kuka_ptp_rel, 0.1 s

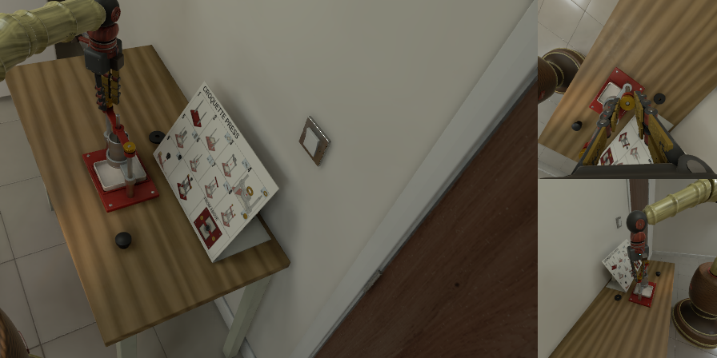R joints -30 24 17 64 0 75 90, 621 347 1014, 0 0 -100, 86 51 0, 27. Torso joints 82. Base. Camera 203 -582 1944, 52 40 -75, 77 -61 20

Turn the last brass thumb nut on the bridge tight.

PTP_REL {A1 0.00, A2 0.00, A3 0.00, A4 0.02, A5 0.00, A6 -0.02, A7 11.14}
GRIP(17.9)
